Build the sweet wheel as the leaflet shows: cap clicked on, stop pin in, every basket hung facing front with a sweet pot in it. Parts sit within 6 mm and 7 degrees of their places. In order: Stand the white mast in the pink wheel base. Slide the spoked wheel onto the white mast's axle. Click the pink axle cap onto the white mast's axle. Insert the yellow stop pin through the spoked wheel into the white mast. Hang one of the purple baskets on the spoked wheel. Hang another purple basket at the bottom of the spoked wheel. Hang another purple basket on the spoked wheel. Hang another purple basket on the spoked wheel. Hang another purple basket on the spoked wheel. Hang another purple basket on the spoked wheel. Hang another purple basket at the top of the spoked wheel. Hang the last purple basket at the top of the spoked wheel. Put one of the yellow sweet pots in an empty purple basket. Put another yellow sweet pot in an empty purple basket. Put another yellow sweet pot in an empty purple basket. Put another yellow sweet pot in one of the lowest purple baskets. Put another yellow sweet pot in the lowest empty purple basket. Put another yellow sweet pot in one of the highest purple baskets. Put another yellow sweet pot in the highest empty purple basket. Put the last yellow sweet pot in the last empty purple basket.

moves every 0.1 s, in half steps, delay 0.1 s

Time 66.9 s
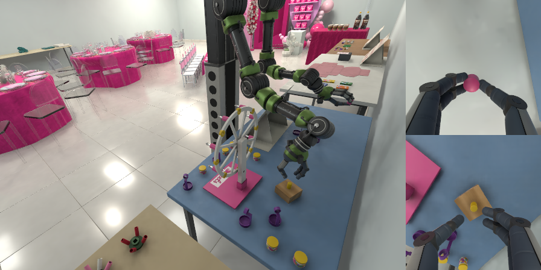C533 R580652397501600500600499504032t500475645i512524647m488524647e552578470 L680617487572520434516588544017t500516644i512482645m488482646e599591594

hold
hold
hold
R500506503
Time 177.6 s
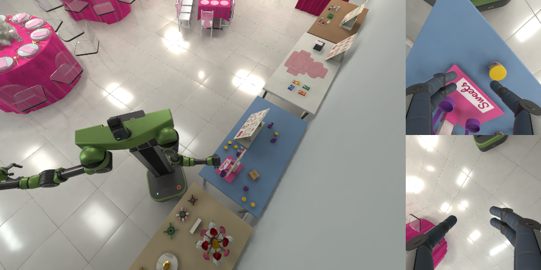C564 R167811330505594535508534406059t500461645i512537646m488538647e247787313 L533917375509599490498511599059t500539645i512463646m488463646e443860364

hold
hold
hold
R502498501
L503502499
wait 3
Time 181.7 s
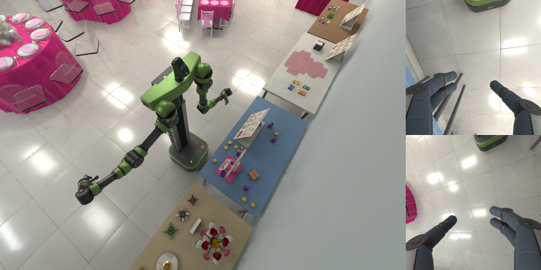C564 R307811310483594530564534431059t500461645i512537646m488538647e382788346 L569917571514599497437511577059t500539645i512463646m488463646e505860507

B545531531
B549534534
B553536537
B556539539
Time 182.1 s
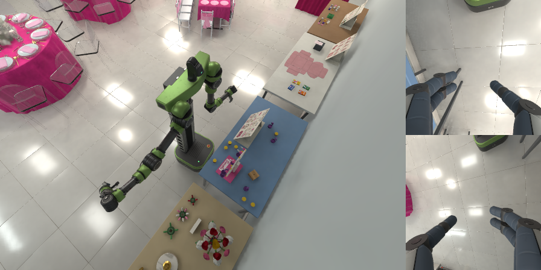C564 R345811297480594529570534437059t500461645i512537646m488538647e415787340 L582917580514599499430511571059t500539645i512463646m488463646e524860511

B558541540
B560542541
B561542542
B561542543
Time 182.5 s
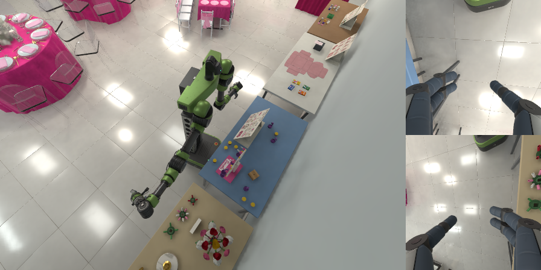C564 R396811286477594526577534446059t500461645i512537646m488538647e460787336 L599917595514599500423511563059t500539645i512463646m488463646e548860519

B559542542
B557540540
B555538538
L497500503 B552536536
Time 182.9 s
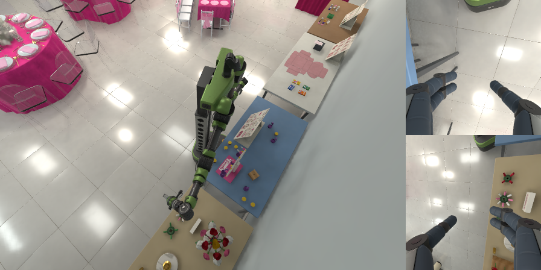C564 R450811280474594523583534456059t500461645i512537646m488538647e507787338 L614917611513599502416510553059t500539645i512463646m488463646e572860530

B548533533
B543530530
B538526526
B532522522
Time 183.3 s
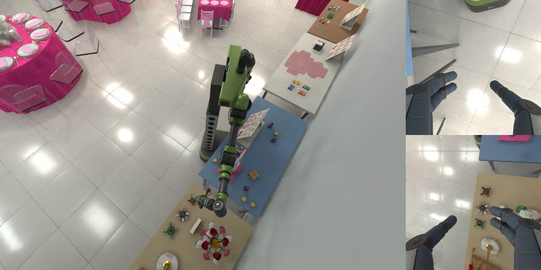C564 R493811281471594521587534464059t500461645i512537646m488538647e545787343 L624917626513599503411510544059t500539645i512463646m488463646e591860541

B526517518
B519512513
B512507508
B505503504
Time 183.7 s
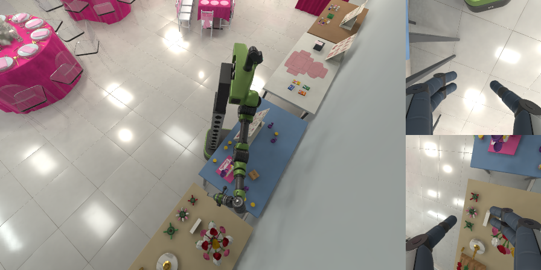C564 R518810283470594519588534469059t500461645i512537646m488538647e566787348 L629917635513599504409510539059t500539645i512463646m488463646e601860548

hold
B501501500
B502501501
B503502502
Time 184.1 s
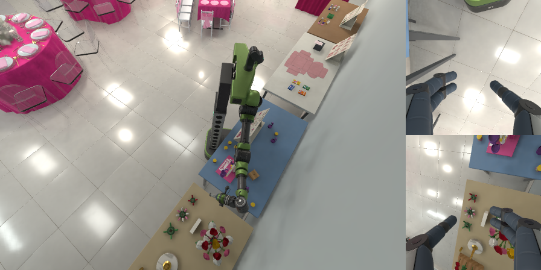C564 R520811283471594519589534469059t500461645i512537646m488538647e568787349 L629917635513599504408511539059t500539645i512463646m488463646e602860549

B504502502
B505503502
B505503503
B505504504
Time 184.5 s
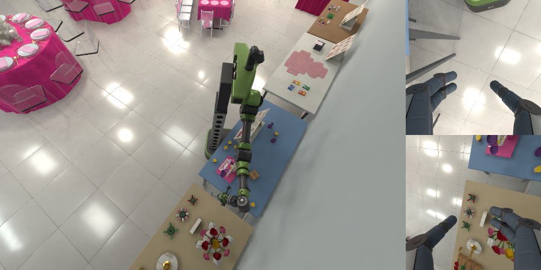C564 R523811283470594519589534470059t500461645i512537646m488538647e571787349 L630917637513599504408510538059t500539645i512463646m488463646e603860550

B506504505
B507505505
B508505505
B508505505
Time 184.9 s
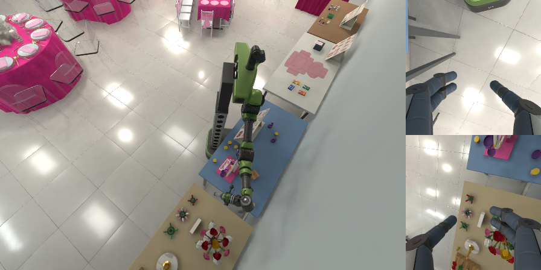C564 R528811284470594518589534471059t500461645i512537646m488538647e575787351 L631917639513599504408511537059t500539645i512463646m488463646e605860551

B508505506
B509506506
B509506506
B509506506
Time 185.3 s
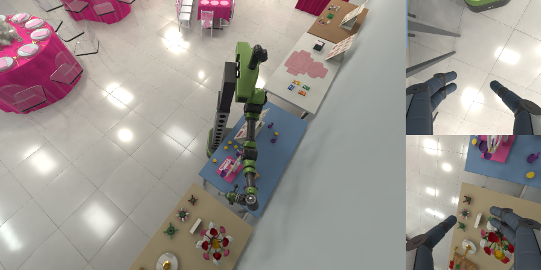C564 R536811285470594518590534472059t500461645i512537646m488538647e582787352 L633917641513599505407511535059t500539645i512463646m488463646e608860554

B509506507
B510506507
B510506506
B509506506
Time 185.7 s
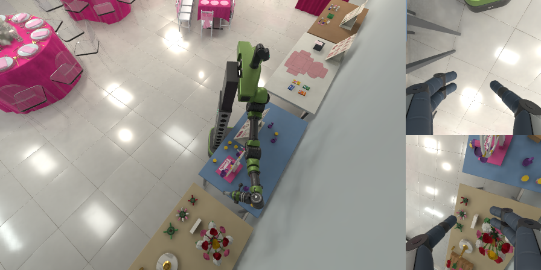C564 R544811286469594517590534474059t500461645i512537646m488538647e589787355 L634917644513599505406511534059t500539645i512463646m488463646e611860556

B509506506
B509506506
B509506506
B508506506
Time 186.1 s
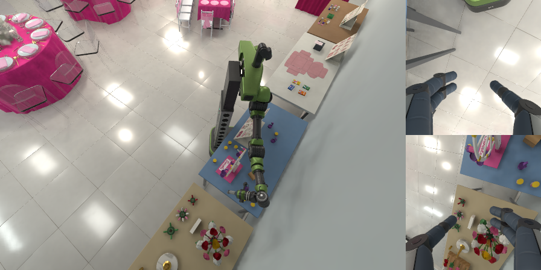C564 R552811288469594517591534476059t500461645i512537646m488538647e595787357 L636917647513599505406511532059t500539645i512463646m488463646e614860559

B508505506
B507505505
B507504504
B506504504
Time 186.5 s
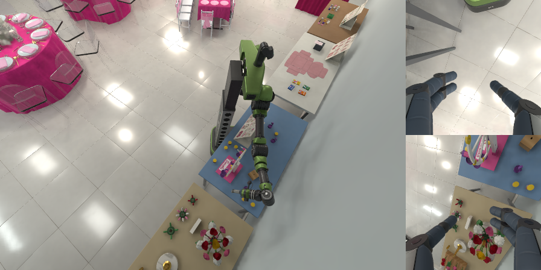C564 R559811289469594516591534477059t500461645i512537646m488538647e601787359 L637917650513599505405510530059t500539645i512463646m488463646e617860561

B506503504
B505503504
B504503503
B503503502
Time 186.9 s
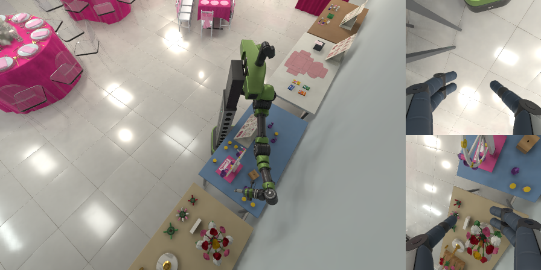C564 R564811290469594516591534478059t500461645i512537646m488538647e605787360 L638917652513599505405511529059t500539645i512463646m488463646e619860563

B503502502
hold
hold
hold
